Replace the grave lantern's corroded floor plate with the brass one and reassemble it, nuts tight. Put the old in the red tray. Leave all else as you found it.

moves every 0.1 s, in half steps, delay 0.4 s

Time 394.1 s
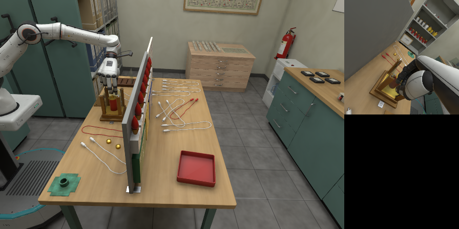C535 R417650523500600492500492400004t522553677i534578678m509578677r486561580l468560572e319570519

Rl501500504
Rr500501505l501500502
Rr500500503l501500502
Rr500500503l500500502
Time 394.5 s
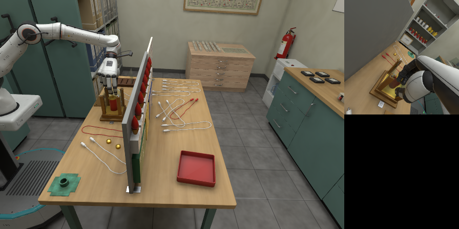C535 R417650523500600492500492400018t521547677i534587678m509586677r486559585l469555577e319570519

Rl500500503
Rr500499502
Rl501500503
hold
hold
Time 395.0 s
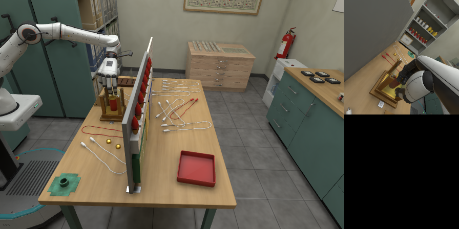C535 R417650523500600492500492400019t521546677i534587678m509587678r486558593l469556582e318570519

hold
R499498498502500499500
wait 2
R496494498
R496480498
R497462499
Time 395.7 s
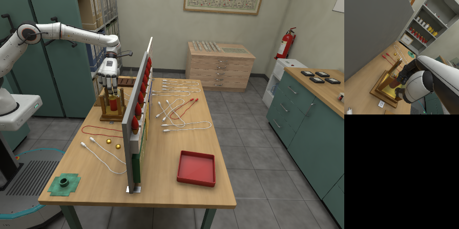C535 R417650523500600493500493400019t521546677i534587678m509587678r486557594l470555585e318570519

R499442510500496500500
R500434523500490500500t500501500
R499450545498480501500i500499500m500499500
R501474563498470501500
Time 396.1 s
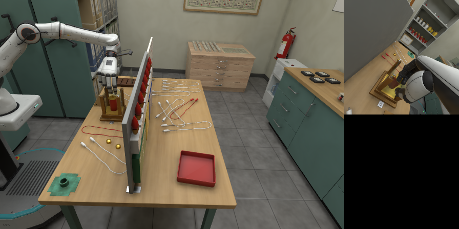C535 R416648523500600493500493400019t521546677i534587678m509587678r486557594l470555585e318569519

R503492573497466499500
R502500576499464498500
R502506576499464498500
R503508578501464497500
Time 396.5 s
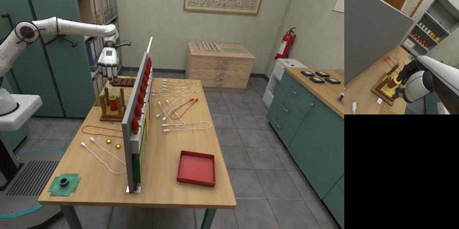C535 R417636530500600493512493401018t522547677i534587678m509587678r486557594l470555585e316568520

R503510578501464497500
R502510576501464497500
R500512577501466497500
R501512579501464497500
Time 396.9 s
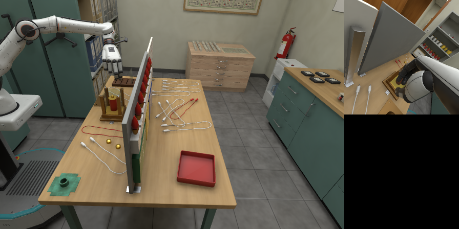C535 R418637547503600491537491408018t522547677i534586678m509586678r486557594l470555585e312567526

R503510578501464497500
R502510576502464499500
R502512576502464499500
R502512576502464496500
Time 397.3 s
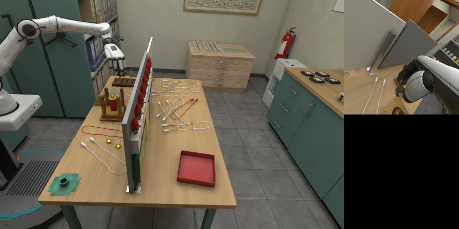C535 R419639564506599491560489421018t522547677i534586678m509586678r486557594l470555585e310568530

R503510578502464496500
R502510576502466496500
R502512576502464496500
R502512576503464498500
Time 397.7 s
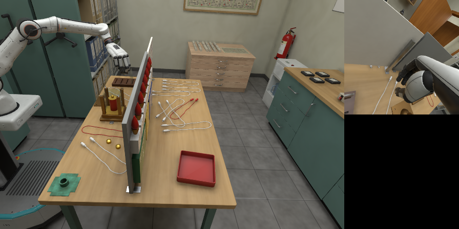C535 R420642582508599492579488440018t522547677i534586678m509586678r486557594l470555585e308569535

R504510575503464498500
R502510576502464496500
R502510576502464496500
R503510571503466498500
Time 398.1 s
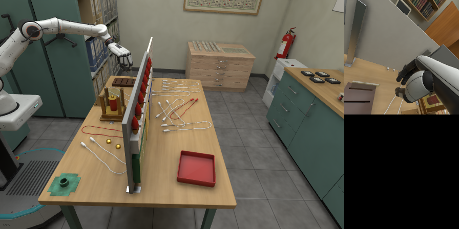C535 R421645599512599494592487463018t522547677i534586678m509586678r486557594l470555585e307571539

R504508556503474498500
R501504537503484498500
R499500517503492498500
hold
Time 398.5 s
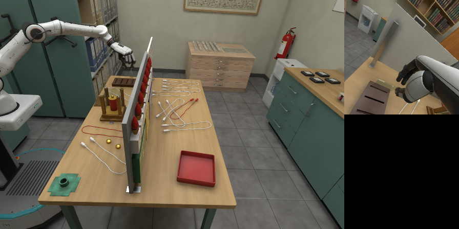C535 R422647616514599497598486489018t522547677i534586678m509586678r486557594l470555585e308575542

hold
hold
R497506499
R497514499502498499500
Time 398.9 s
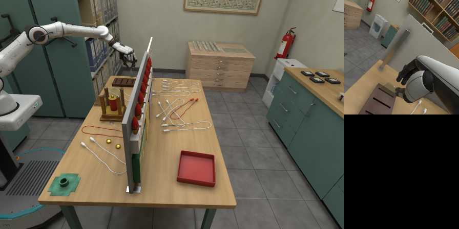C535 R423648623515599499599485499018t522547677i534586678m509586678r486557594l470555585e309579545

R499528498
R501534497
R501530497
R499518498
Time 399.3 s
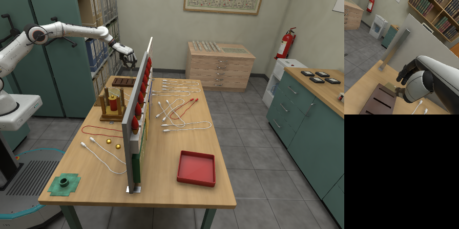C535 R423649623515599500599485500018t522547677i534586678m509586678r486557594l470555585e309578544

R499514498
R499512498t500502500i500497500m500498500
R501508497t500504500i500495500m500495500
R501504497t500504500i500495500
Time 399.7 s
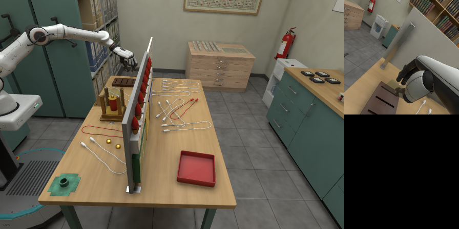C535 R424656624516599500599484500018t522547677i534586678m509586678r486557594l470555585e309579545

R503502498t500504500i500495500m500495500
R504498500t500504500i500495500m500495500
R503496498t500504500i500495500m500495500
R503496498t500504500i500494500m500495500
